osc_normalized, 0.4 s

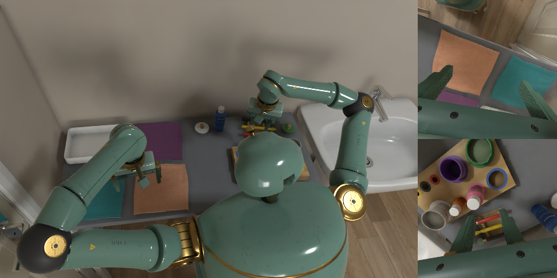R 496 -134 166, 3 -1 -100, 45 89 0, 40. L 360 313 181, 0 0 -100, 0 100 0, 110. Base. Camera -128 279 996, 58 -21 -79, -27 -96 6

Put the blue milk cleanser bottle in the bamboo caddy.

[0.362, 0.213, 0.003, -0.049, -0.107, 0.108, 0.27, 0.000, 0.000, 0.000, 0.000, 0.000, 0.000, -1.00, 0.000, 0.000, 0.000]
